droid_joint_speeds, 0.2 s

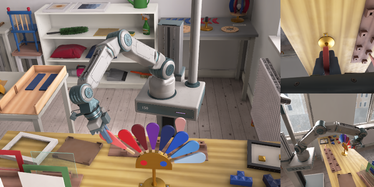R joints 28 46 27 66 2 79 -109, 659 -60 241, -8 38 -92, -98 -20 0, 7. Torso joints 534. Base. Camera 1543 388 1025, -81 -28 -51, -31 95 -4

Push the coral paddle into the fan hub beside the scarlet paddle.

[0.00, 0.21, 0.06, -0.26, 0.12, 0.13, -0.02, 1.00, 0.000, 0.000, 0.000, 0.00]
